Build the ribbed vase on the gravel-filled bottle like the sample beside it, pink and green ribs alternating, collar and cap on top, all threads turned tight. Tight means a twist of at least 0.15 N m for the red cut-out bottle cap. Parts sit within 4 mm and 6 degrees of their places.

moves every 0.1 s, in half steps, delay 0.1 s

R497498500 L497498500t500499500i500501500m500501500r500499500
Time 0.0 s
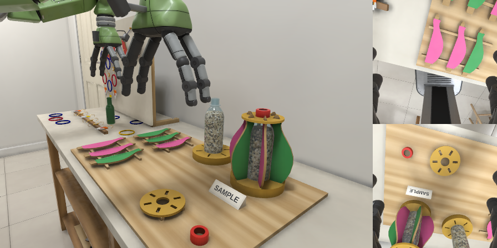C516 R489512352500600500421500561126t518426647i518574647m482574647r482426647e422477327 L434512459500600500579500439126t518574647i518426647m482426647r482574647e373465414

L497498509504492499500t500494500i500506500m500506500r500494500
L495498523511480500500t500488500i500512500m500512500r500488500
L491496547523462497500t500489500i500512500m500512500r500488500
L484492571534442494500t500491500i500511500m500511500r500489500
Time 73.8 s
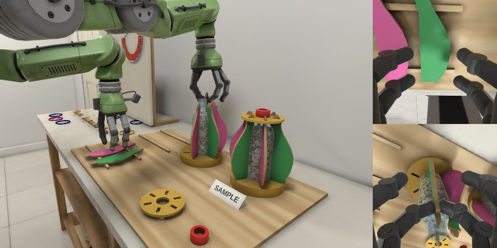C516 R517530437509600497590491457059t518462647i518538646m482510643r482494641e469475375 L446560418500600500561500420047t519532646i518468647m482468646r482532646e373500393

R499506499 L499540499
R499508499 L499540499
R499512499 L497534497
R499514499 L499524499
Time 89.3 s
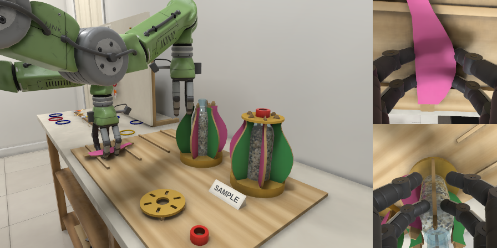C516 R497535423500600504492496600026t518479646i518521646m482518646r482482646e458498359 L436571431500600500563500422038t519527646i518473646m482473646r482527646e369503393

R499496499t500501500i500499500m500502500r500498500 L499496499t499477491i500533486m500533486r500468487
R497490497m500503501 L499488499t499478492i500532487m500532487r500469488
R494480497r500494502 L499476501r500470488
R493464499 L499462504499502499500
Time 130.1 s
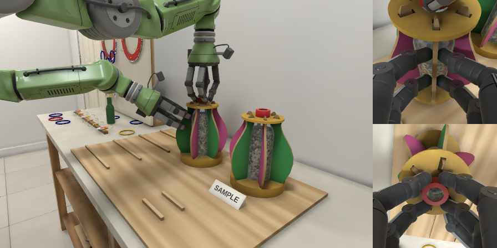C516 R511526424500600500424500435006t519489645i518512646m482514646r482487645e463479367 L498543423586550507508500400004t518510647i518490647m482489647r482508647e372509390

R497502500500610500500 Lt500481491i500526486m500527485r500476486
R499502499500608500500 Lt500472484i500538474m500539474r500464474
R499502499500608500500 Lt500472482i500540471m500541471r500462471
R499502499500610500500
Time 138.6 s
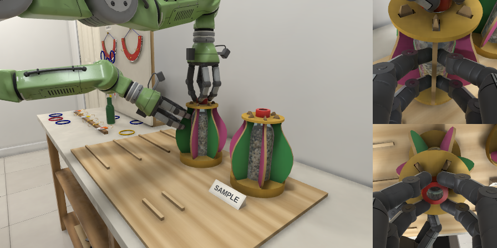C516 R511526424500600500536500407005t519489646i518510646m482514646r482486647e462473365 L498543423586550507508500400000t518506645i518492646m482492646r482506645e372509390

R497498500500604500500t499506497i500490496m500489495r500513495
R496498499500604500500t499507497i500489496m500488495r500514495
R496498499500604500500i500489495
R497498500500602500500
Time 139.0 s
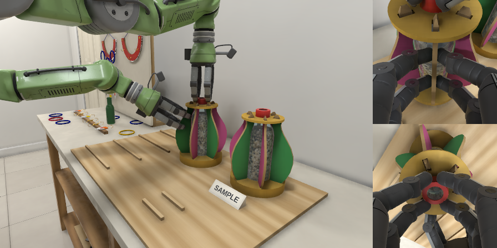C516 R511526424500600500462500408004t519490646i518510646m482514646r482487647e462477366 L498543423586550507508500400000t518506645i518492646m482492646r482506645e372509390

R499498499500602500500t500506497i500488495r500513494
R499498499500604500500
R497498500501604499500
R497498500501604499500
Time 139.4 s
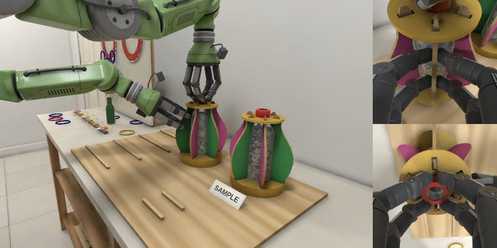C516 R511526424500600500409500459003t519491645i518510646m482514646r482487646e462480366 L498543423586550507508500400000t518506645i518492646m482492646r482506645e372509390

R496498499500604500500
R497498497500604500500
R499498499500604500500
R499498499500604500500
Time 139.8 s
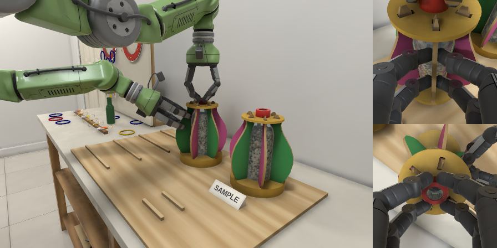C516 R511526424501600500406500534002t519491645i518509646m482513646r482487646e462482367 L498543423586550507508500400000t518506645i518492646m482492646r482506645e372509390

R499498499500604500500
R499498499500604500500
R499498499501604499500
R499498499501602499500
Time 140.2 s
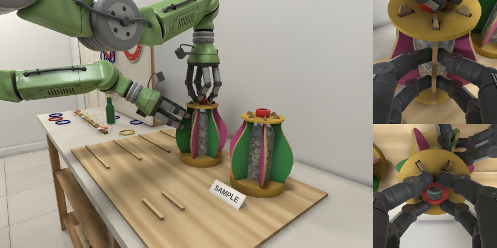C516 R511526424501600500455500589002t519491645i518509646m482513646r482487646e463484367 L498543423586550507508500400000t518506645i518492646m482492646r482506645e372509390

R497498497500602500500
R497498497500604500500
R497498497500604500500
R497498497501604499500t499502499i500493497m500492497r500510496
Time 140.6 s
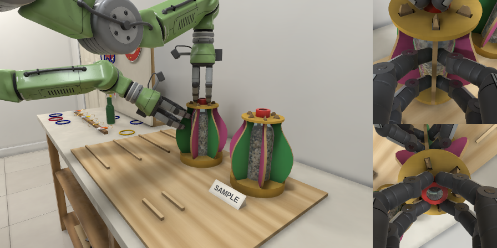C516 R511526425500600499528500596000t519492644i518507645m482514646r482487646e463485368 L498543423586550507508500400000t518506645i518492646m482492646r482506645e372509390

R497498497501596499500t499503499i500493497m500490497r500511496
R499498499500580500500t499504499i500493497m500488496r500513495
R499496499500554500500t500505498i500493496m500486494r500514494 Li500540469m500539472r500466476
R499498499500526500500i500495497m500485494r500515494
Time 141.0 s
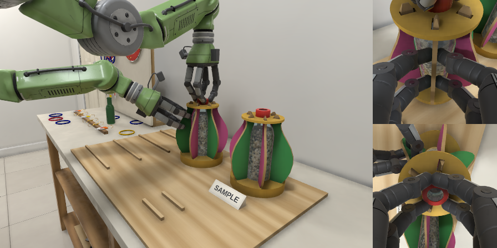C516 R511526425500600499575500566000t518491645i518502643m482516647r482486647e463485368 L498543423586550507508500400000t518506645i518492646m482492646r482506645e372509390

hold
hold
hold
R497498497500510500500
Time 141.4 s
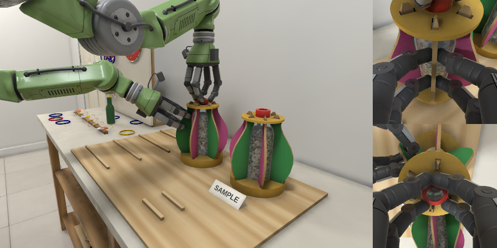C516 R511526424500600499578500563000t519491645i518503643m482515646r482486647e463485368 L498543423586550507508500400000t518506645i518492646m482492646r482506645e372509390

R497498497500520500500
R496498499500530500500
R496498499501534499500
R496498499501532499500
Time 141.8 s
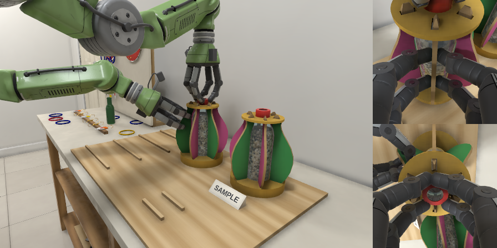C516 R511526424500600500588500547000t519491645i518502643m482516647r482487647e463486368 L498543423586550507508500400000t518506645i518492646m482492646r482506645e372509390

R497498497500526500500
R499498499500516500500i500497499
hold
hold
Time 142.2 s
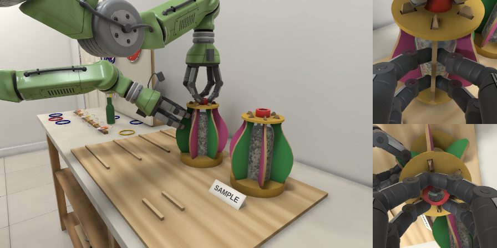C516 R511526424500600500593500536000t519490645i518502643m482516647r482487646e463486368 L498543423586550507508500400000t518506645i518492646m482492646r482506645e372509390

hold
hold
R497498500500510500500
R497498500500520500500
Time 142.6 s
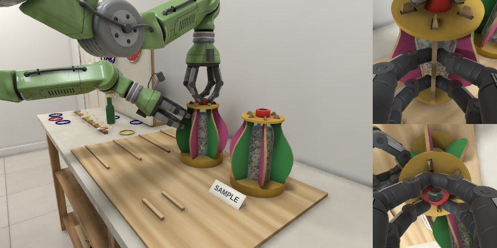C516 R511526424500600500594500534000t519491645i518502643m482516647r482487646e463486368 L498543423586550507508500400000t518506645i518492646m482492646r482506645e372509390

R496498499499530499500i500496498
R496498499499534499500
R497498500500532500500
R499498499500526500500
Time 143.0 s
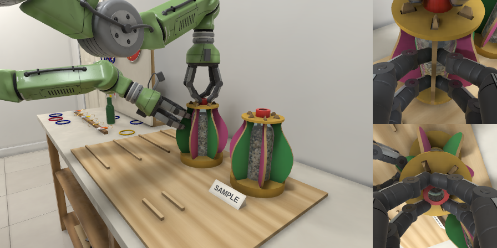C516 R511526424500600500599500513000t519490645i518501643m482516647r482487646e463486368 L498543423586550507508500400000t518506645i518492646m482492646r482506645e372509390

R499498499500516500500
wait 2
Ri500498499r500513495
R499494499t500503499i500503501m500489496r500508497 Lt499472481i501540469m501539473r501466477
R499490499t500495500i500512503m500497498r500499499
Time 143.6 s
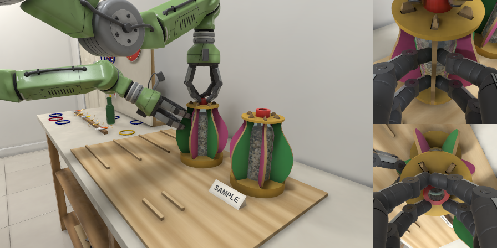C516 R511526424500600500600500506000t519490645i518501642m482517647r482488646e464486368 L498543423586550507508500400000t518506645i518492646m482492646r482506645e372509390

R500486497t500490502i500518504m500503500r500492501
R500488497t500490501i500519504m500504499r500491500
R497494497501496499500t500494501i500513502
R497496497500480500500i500505501m500503500r500497500
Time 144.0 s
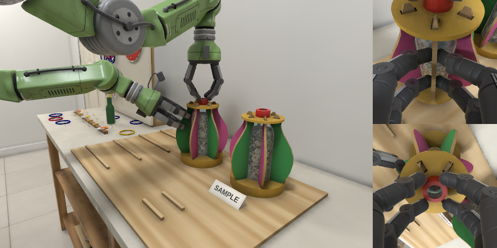C516 R512524424500600500600500506021t519481646i518518646m482519646r482481646e464485368 L498543423586550507508500400000t518506645i518492646m482492646r482506645e372509390

R497496497500460500500
R499498499500438500500
R497500497500424500500
R496498499500418500500
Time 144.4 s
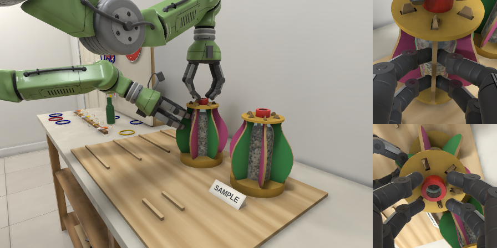C516 R512524424500600500592500539025t519480647i518521647m482521646r482479646e464485368 L498543423586550507508500400000t518506645i518492646m482492646r482506645e372509390

R496496499500420500500
R497498497500432500500
R497498497500446500500
R497502497500470500500
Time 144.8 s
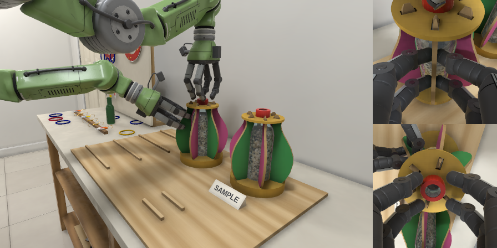C516 R512524424500600500559500581025t519480647i518521647m482521646r482479646e464484368 L498543423586550507508500400000t518506645i518492646m482492646r482506645e372509390

R497506500500490500500
R499506499
hold
R497498497
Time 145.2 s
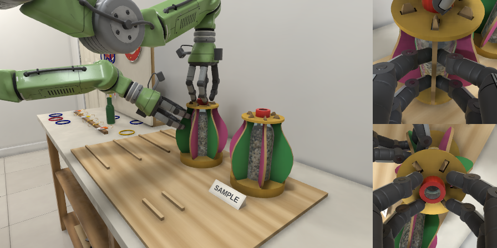C516 R512526424500600500552500586025t519480647i518521647m482521646r482479646e464485368 L498543423586550507508500400000t518506645i518492646m482492646r482506645e372509390

hold
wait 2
R496498496 Lt501471480i500541468
R496500496
R496500496
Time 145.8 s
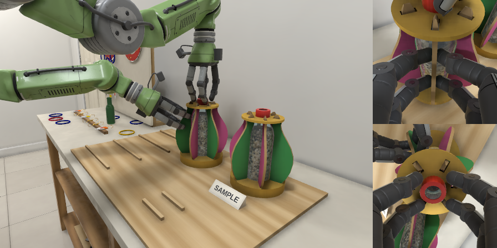C516 R511526424500600500552500586025t519480647i518521647m482521646r482479646e463485367 L498543423586550507508500400000t518506645i518492646m482492646r482506645e372509390

R496500496500500497500
hold
R496498496
hold
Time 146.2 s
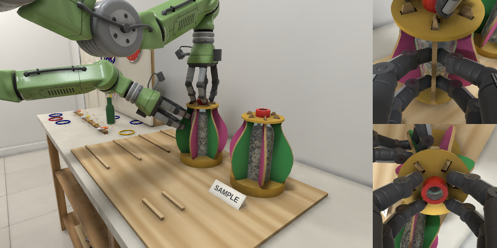C516 R511526424501600500552499586025t519480647i518521647m482521646r482479646e463486367 L498543423586550507508500400000t518506645i518492646m482492646r482506645e372509390

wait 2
Rt500505500i500494500m500496500r500505500
hold
Rt500505500i500494500m500496500
Rt500505500i500494499m500496500r500505500
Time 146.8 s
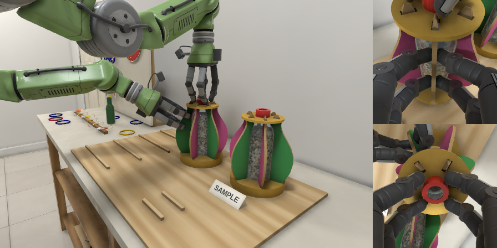C516 R511526424501600500552500585016t519484647i518516647m482518646r482483646e463486367 L498543423586550507508500400000t518506645i518492646m482492646r482506645e372509390

Rt500505500i500494499m500496500r500505500
Rt500501500i500499500m500496500r500505500
Rt500502500i500499500m500499500r500501500
Rt500505498i500493497m500495498r500505497
Rt500508496i500488495m500490496r500510495
Rt500510496i500485494m500487495r500514494
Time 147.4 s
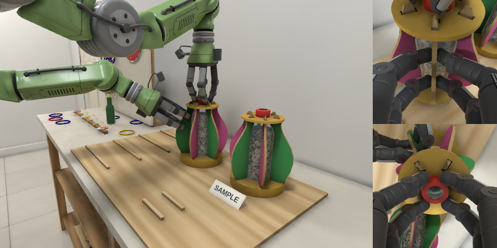C516 R511526424501600500552500586009t519488647i518513647m482515646r482486646e463486367 L498543423586550507508500400000t518506645i518492646m482492646r482506645e372509390

R496498499500504500500t500505498i500491496m500492497r500509497
R496498499500514500500
R496496499500522500500i500492497
R497496497500524500500t499505498m500492497r500509497
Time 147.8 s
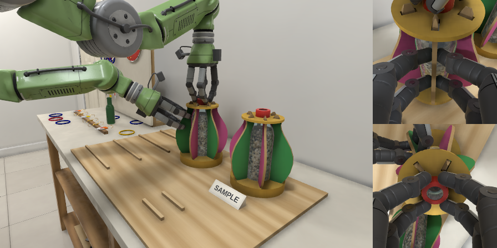C516 R511526424501600500557500582006t519489646i518511646m482513646r482488646e463486367 L498543423586550507508500400000t518506645i518492646m482492646r482506645e372509390

R499498499500518500500t499506497i500490496m500491496r500510496
Rt499507497i500489496m500489496r500511496
Rt500508496i500489495r500512495
R497498497500502500500t500509496
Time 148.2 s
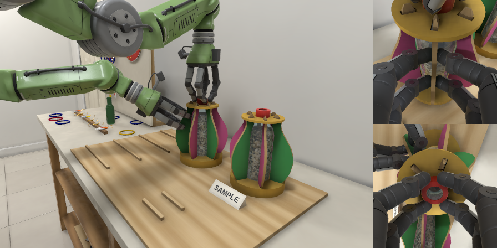C516 R511526424501600500565500576005t519488646i518510646m482513646r482488646e463486367 L498543423586550507508500400000t518506645i518492646m482492646r482506645e372509390

hold
R496496499500506500500t499508497
R496496499501516499500
R496498499503526500500 Lt499471480m501539472r501466477
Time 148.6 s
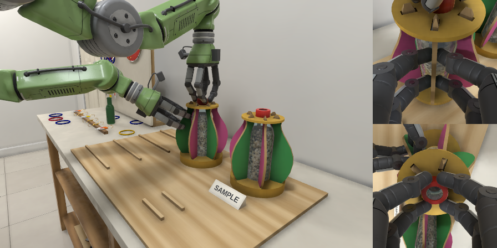C516 R511526424501600500569500573003t519490645i518510645m482513646r482488646e463486367 L498543423586550507508500400000t518506645i518492646m482492646r482506645e372509390

R497498497501534501500
R499496499500534500500 Lt500471480i501541467m501539472r501466478
R499496499500530500500
R499496499500522500500
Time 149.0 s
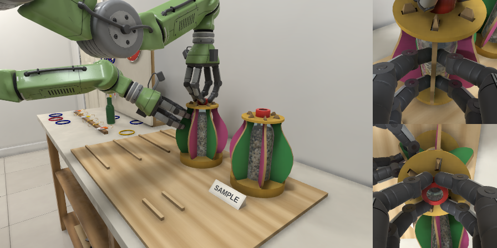C516 R511526424500600500583500556001t519491645i518507645m482514646r482487646e463486367 L498543423586550507508500400000t518506645i518492646m482491646r482505645e372509390

hold
R499496499501506499500 Li501541467m501540472r501468479
hold
hold
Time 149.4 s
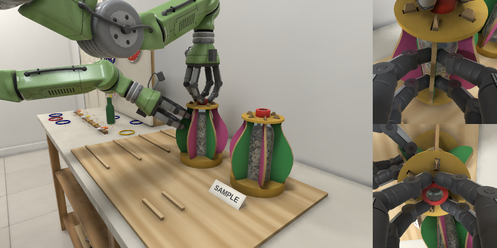C516 R511526424500600500585500553000t519491645i518507645m482514646r482487646e463487367 L498543423586550507508501400000t518506645i518492646m482491646r482505645e372509390

R496496499500502500500t500505498i500494497m500489496r500511496 Lt500484491i500524486m500523488r500483491
R496496499500500500500t500498500i500502500m500497498r500503498 Lt500499500i500501500m500501500r500499500
R496494499t500490501i500511501m500505500r500494500 Lt500501500i500499500m500499500r500501500
R496490499t500488501i500515502m500507500r500491500 Lt500502500i500499500r500502500
R496482499t500488501i500515502m500508501r500491501 L493496496t500502499i500500499m500500499r500502499
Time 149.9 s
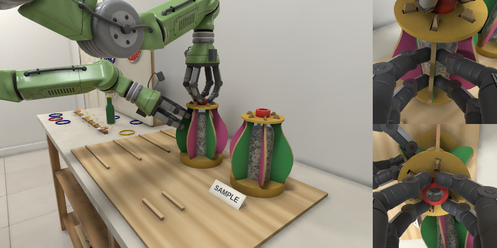C516 R511526423500600499585500553011t519485646i518512645m482517646r482484646e463486367 L498543423586550507508500400002t518508646i518489647m482487647r482506646e372509390

R496474499t500495500r500493500 L486492497t500502500i500499499m500499499r500503500
R499464496i500503500m500502500r500498500 L475484498t500509500i500492499m500493499r500510500
R500456489 L465476496t500510501i500490500m500491500r500512501
R504454476501500499500i500499500 L455474495i500492500m500494500
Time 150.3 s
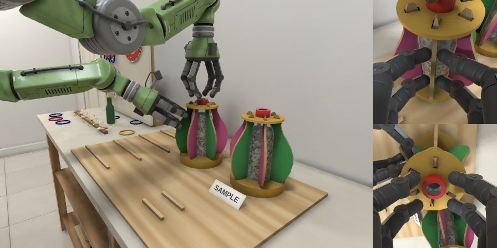C516 R511520423500600500585500553029t519477646i518523646m482523647r482477646e464483367 L494541422586550507508500400012t518514646i518486646m482484646r482512645e367510388

R511458463503500497500 L450470496t501504501i500496501
R518470445504500496500 L455472495
R522480432506500494500 L462476496
R524486432501500499500 L473484499
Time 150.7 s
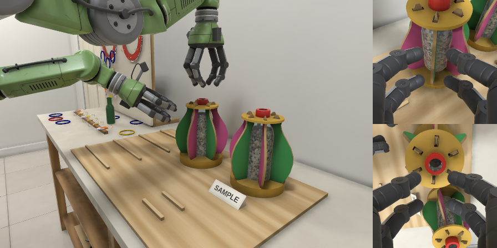C516 R514513414503600503585496552028t519478646i518522647m482522646r482477646e463482360 L485536422586550507508500400024t519520647i518480647m482480646r482519646e359510386

R523490442494500503500 L482490499
R518494459492500506500e508460483 Le496502499
R510496476 L497498500
R504496487
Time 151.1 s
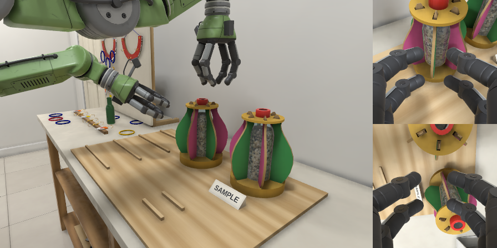C516 R519511404501600500585499553028t519478646i518522647m482522646r482477646e465476355 L482534422586550507508500400024t519520647i518480647m482480646r482519646e358510385

hold
hold
hold
hold
